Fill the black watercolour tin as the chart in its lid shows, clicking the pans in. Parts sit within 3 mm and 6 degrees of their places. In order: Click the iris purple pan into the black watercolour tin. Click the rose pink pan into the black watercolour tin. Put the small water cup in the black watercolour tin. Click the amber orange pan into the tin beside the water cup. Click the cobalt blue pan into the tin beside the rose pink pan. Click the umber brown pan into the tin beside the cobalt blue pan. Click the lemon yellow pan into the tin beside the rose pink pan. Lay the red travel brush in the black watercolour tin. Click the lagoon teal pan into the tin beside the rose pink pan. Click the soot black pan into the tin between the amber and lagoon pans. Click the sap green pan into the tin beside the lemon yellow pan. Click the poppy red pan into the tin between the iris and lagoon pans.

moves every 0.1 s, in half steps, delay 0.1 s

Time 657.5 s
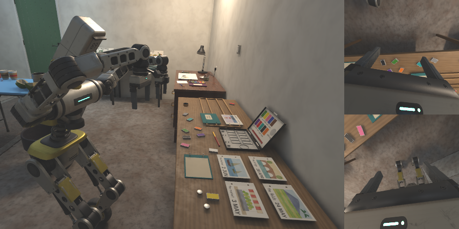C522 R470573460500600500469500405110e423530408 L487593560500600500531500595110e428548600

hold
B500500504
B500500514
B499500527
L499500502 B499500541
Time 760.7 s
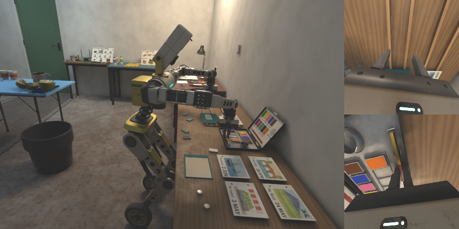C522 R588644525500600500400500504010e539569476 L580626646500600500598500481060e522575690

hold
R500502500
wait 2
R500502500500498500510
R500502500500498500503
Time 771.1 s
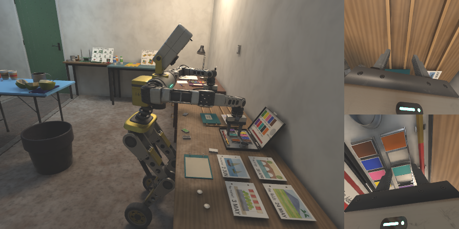C522 R602643532500600500400500504053e545572490 L580625646500600500598500481060e522575690

hold
R500490500 L495500488500500500505
R498468499 L486502467500498500500
R491442491500500500507 L477502443
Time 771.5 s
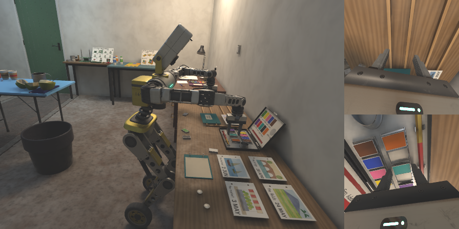C522 R602640532500600500400500503053e545570490 L578626643500600500598500481065e523575690

R481424476 L469504421500496500500
R465430455 L462504408500494500500
R449454435e457462421 L461504402
R438478422e448470413 L459504401500496500500
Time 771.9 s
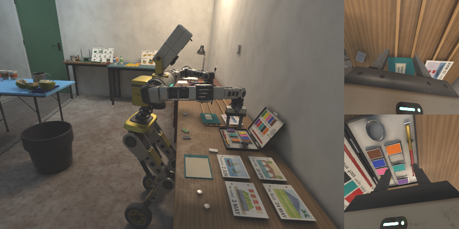C522 R596627525500600500400500503060e542563482 L572626627500600500599500484065e530577687

R436494418 L459504401499494502500
R434500417 L461504402497492501500
R435502415 L460504404500492500500e579510437
R435502415 L460504404500492500500
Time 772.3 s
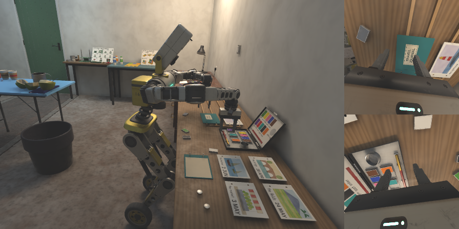C522 R580625505500600500400500503060e525559459 L562627602500600500599500489065e551581673

R436502418 L461504402499494502500
R436500418 L461506402499494502500
R435500415 L460506404498492499500
R435500415 L458504403498492499500
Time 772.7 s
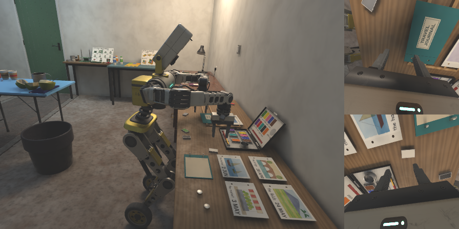C522 R566625486500600500400500503060e507561446 L553629581500600500600500494065e566584651

R434500417 L459504401499492502500e542502381
R434500417e407516469 L461504402499494502500
R436500418e408518476 L461504402500494500500
R436500418e407524482 L461504402498494499500
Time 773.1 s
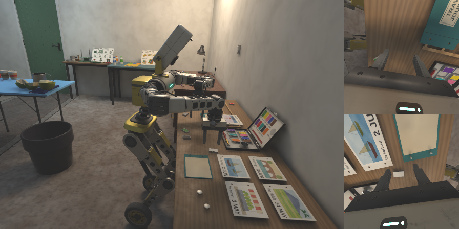C522 R553625470500600500400500503060e491564439 L545629562500600501600500499065e572584631

R435502415 L461504402498494499500
R437500421 L460504404499494502500
R444500427 L458504403499494502500
R455500441 L461508407498496499500
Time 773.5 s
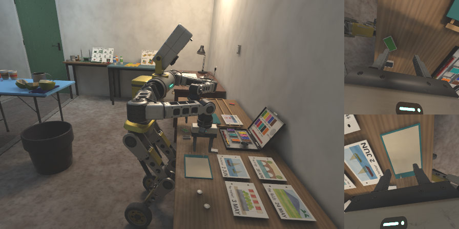C522 R538625451500600501400500503060e467573437 L535630538500600501600500504065e571585600

R468500459 L463516410498496499500
R481500476 L471524429
L483530453
L490530476
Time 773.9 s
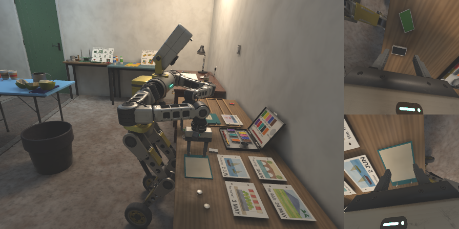C522 R533625445500600500400500503060e462575437 L529634523500600501600500506065e566586586

L496522491
L501514498
L502508501
R500500500
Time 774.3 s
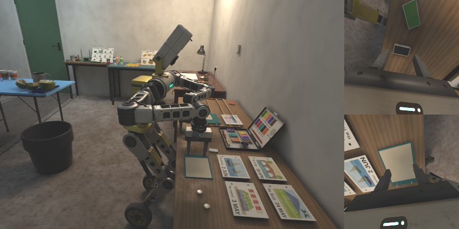C522 R533625445500600500400500503060e462575437 L528639521500600500600500506065e564588584

hold
hold
L499512502
L498524503
L500526504
